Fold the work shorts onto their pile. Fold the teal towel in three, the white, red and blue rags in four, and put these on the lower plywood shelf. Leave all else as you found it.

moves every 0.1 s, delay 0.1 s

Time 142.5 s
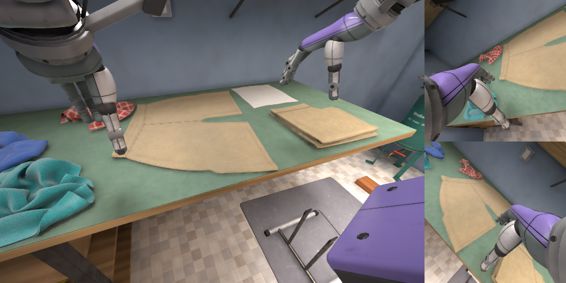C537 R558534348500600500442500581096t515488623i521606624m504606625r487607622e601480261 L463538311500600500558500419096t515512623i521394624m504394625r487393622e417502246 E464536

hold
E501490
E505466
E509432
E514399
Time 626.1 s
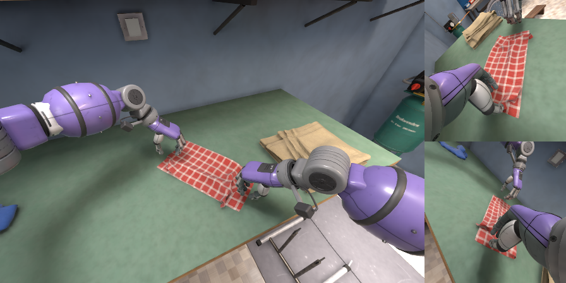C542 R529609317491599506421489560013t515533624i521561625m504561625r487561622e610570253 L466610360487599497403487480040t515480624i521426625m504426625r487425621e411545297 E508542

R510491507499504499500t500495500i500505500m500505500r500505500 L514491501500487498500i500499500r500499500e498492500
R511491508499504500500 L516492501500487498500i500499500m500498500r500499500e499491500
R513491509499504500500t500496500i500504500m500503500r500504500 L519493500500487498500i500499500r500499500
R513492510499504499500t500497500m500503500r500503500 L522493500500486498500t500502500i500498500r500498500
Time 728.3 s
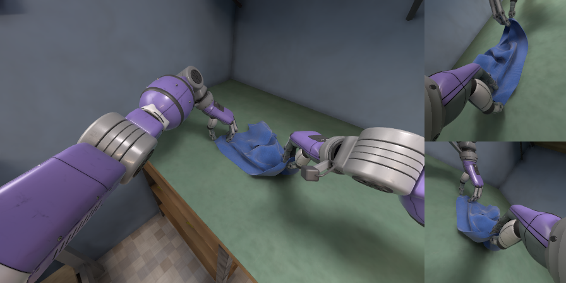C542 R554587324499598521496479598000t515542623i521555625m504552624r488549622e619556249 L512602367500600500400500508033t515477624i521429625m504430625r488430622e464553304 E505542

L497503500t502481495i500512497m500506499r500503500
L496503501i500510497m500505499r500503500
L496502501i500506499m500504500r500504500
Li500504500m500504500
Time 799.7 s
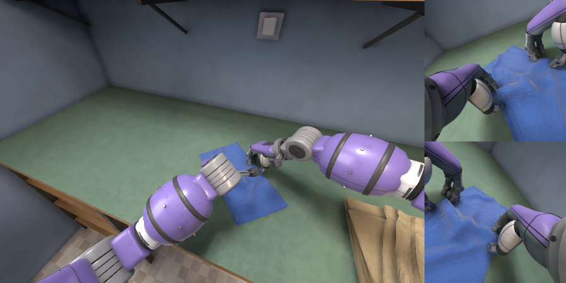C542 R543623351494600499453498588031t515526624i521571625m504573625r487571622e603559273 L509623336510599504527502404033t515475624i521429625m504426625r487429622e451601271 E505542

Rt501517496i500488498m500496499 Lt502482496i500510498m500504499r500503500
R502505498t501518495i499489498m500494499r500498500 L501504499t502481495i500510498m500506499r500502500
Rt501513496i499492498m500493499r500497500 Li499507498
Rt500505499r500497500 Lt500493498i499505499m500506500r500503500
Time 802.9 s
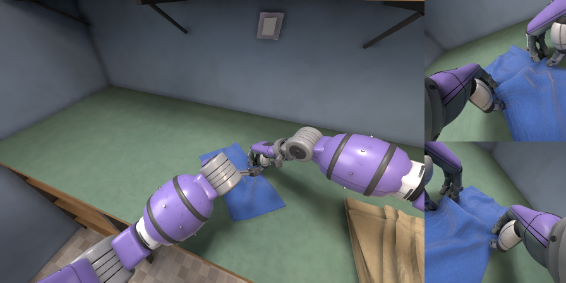C542 R543623351495600500452498588016t515534623i521562625m504568625r487561622e603560272 L509623336509599504527502404026t516474624i521433626m504434626r487432621e451601271 E505542

Rt500497501
Lm500499500
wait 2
L501499501m500499500
L502499501
L503499501
L503499501
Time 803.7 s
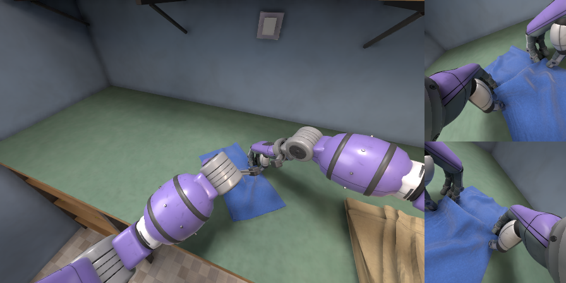C542 R543623351495600500452498588017t515533624i521563625m504568625r487561622e603559272 L509622336510599504527501404026t516474624i521433626m504433625r487432621e451601271 E505542

L503500502
L503500502
L502501501
L501502500
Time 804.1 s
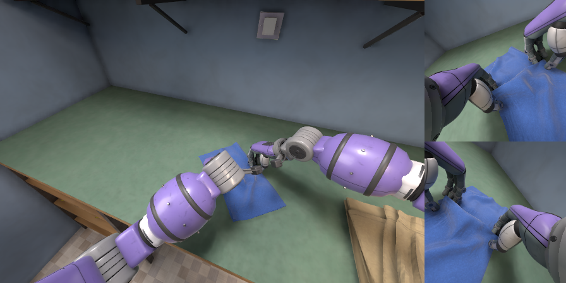C542 R543623351495600500452498588017t515533624i521563625m504568625r487561622e603559272 L511622336510599504527502404026t516474624i521433626m504433625r487432621e452601272 E505542

hold
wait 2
L500501500t500497499i500503499r500505500
R500502500t500497500i500501500m500499500r500502500 L500502500t500490497i500507498m500502499r500506500
Rt500496501i500502501m500498501r500505500 Lt501483496i500510498m500504499
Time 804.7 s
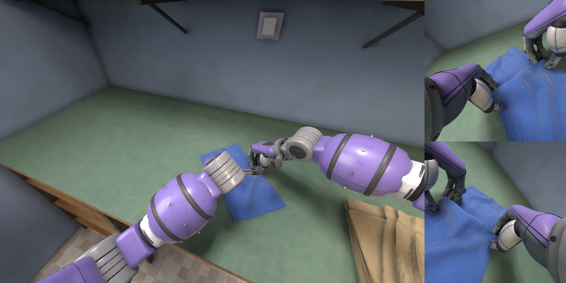C542 R543623351495600500452498588017t515533624i521563625m504568625r487561622e603560272 L511623336510599504527502404024t516472624i521434625m504433625r487434622e452601272 E505542

Rt500495501i500503501 Lt501484496i500509498m500505499
Rm500498500 Lr500502500
Rt499495501m500498500 Lt500496499m500503500r500503500
L500501500t500500501i499502500r500503500
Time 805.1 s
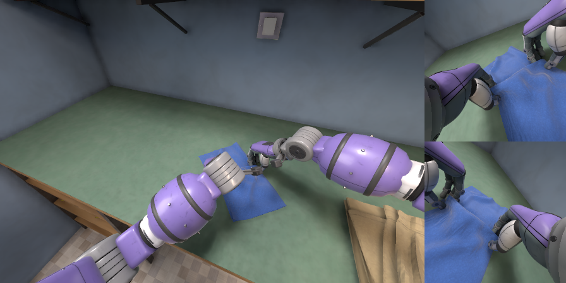C542 R543623351494600500452497588020t515531624i521565626m504567625r487565622e603560273 L511623336509599504527502404005t516460621i521441624m504438624r487439622e452601272 E505542

Rm500498500 Lt499502501i500501500m500500501r500503500
R501502499t499495501 L500502500t499503501
Lt499503501i500500501m500500501r500502500
Rt500499500i500498499m500497499r500499500 Lt500503501r500501500
Ri500498500 Lt500504501i500498501m500499501r500498500
Rt500502499r500495500 L501501500t500505501i500497500r500495500
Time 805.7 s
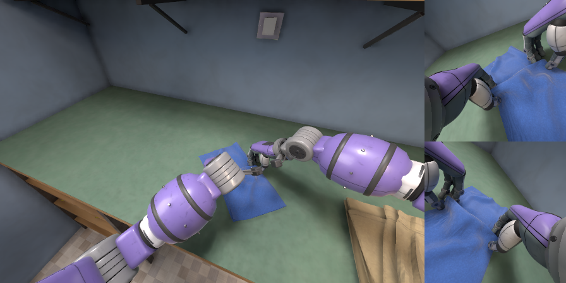C542 R543623351494600500452498588019t515530624i521564625m504564625r487565622e603560273 L511623337510599504527502404009t515464623i521441625m504439624r487443622e452601272 E505542

Rt501509498i500495499m500498500r500494500
Rt501516495i500491497m500496498 Lt500502501i500499500m500498501r500501500
Rt501517495i500491497 L500502500t500493498i500505499m500500501r500505500
R500501500501500500500i500494498m500496499r500499500 Lt501486496i500509498m500502500
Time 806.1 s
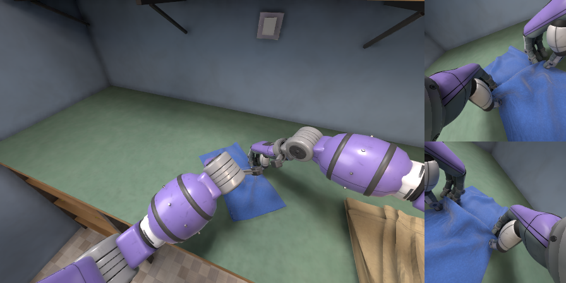C542 R544623351495600500452498588005t516540622i521558624m504562624r487559622e603560272 L511623337509599504527502404014t515468624i521439625m504439624r487440622e453601272 E505542

L500501500500500500500t502483494i499510497m500503499
R500501500i500494498m501496499r500499500
R501502500500500501500t501509497r500498500 L501501500501500500500i499507497
Rm500496499 L500501500t501489496m500502500
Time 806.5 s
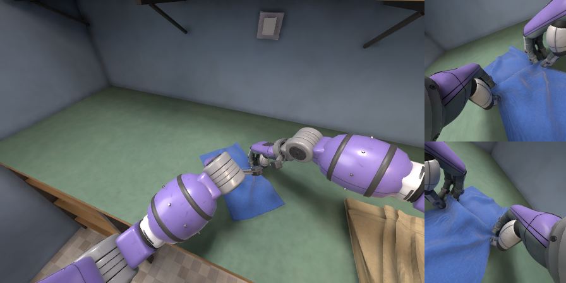C542 R543623351494600501452497588003t516541621i521558624m504561624r487558622e603560272 L511623336509599505527502404003t516460622i520443624m504441623r487443621e452601271 E505542

Ri500493498m500496499 L500501500i500508497r500501500
R500502500501500500500
Rm500495499 L500502500t501489496
Rt500509497i499493498r500499500
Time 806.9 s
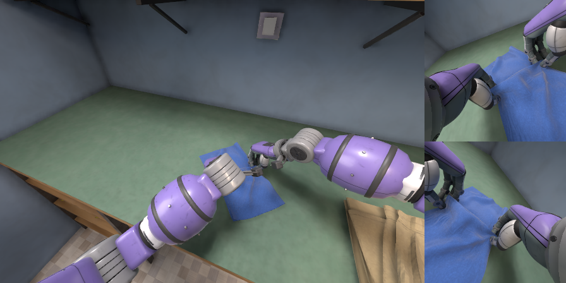C542 R543623351494600502452495588003t517542622i521558624m504561624r487557622e603560272 L511623337509599505527503404003t515460622i521443624m504441624r487444621e452601271 E505542

hold
Rt500510496
Ri500492497r500499500
Rt500511496m500495498
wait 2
R501501499 L500501500
L500500500
R500500500
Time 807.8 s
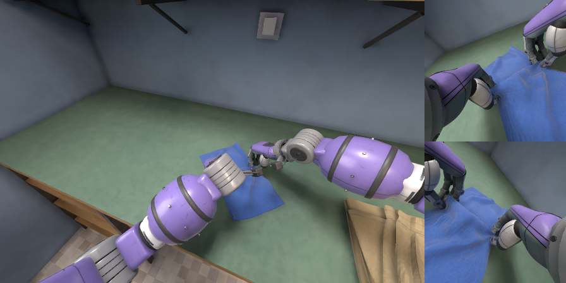C542 R543623351493600502452495588002t517542622i521558624m504560625r487555622e604560272 L511623336509599506527503404003t515460622i521443624m504441624r487444621e452601271 E505542

R500499500 L500499500
L500498500t501488496
R500498500 L500498501m500502499
R500498500 L500498501i500509497r500501500
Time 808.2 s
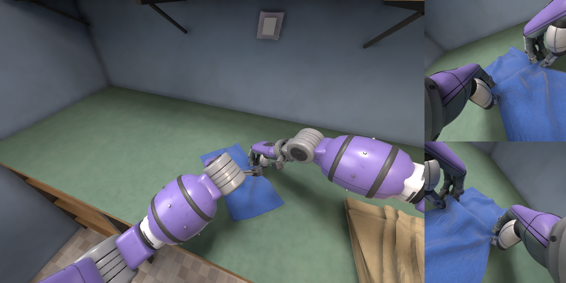C542 R543623351494600502452495588002t517542622i521558624m504559624r487555622e604560272 L511622336509599505527503404003t515459622i521443624m504441624r487444621e452601271 E505542

R500498500 L500498500m500503499
R500498500i499491497r500499500 L500497500
R500497501 L500497500i499510497
R500495501 L500496500
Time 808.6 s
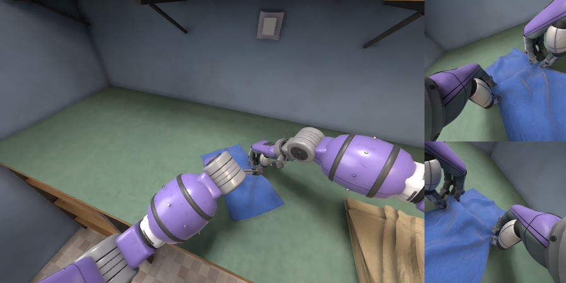C542 R543622351494600502452495588001t517542622i521558624m504558624r487555622e604560272 L511622336509599505527503404002t516459622i521442625m504441624r487445621e453601272 E505542

R500494500 L500495500t501488495r500501500
R501492500 L500492500t501487495m500503499
R501491500 L500491500
R500489500m500496499 L500489500
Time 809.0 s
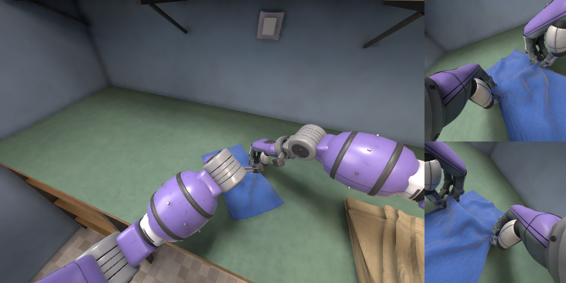C542 R544619351494600502452495588001t516542622i521557624m504558624r487554622e604558271 L511619336509599505527503404002t515459623i521443625m504442624r487446621e453600273 E505542

R500487500 L500487500i500510496
R500485500 L500485500
R500484501t500511496 L500484500
R500484500 L500484500
